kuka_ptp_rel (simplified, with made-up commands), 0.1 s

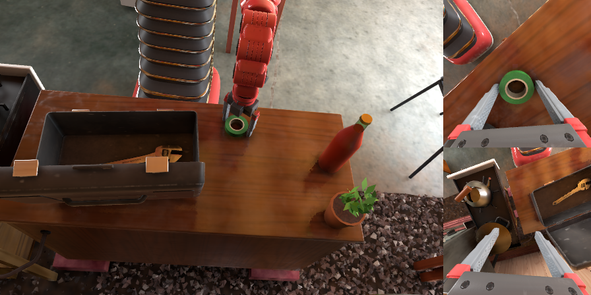R joints 3 34 7 1 -3 -35 1, 711 -310 351, 0 0 -100, 31 95 0, 80. L joints -14 5 27 19 52 -32 -28, 513 301 13, 1 0 -100, 50 87 0, 80. Torso joints 754. Camera 1080 238 849, -50 2 -87, -11 99 9

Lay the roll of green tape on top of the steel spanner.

L: GRIP(65.7)
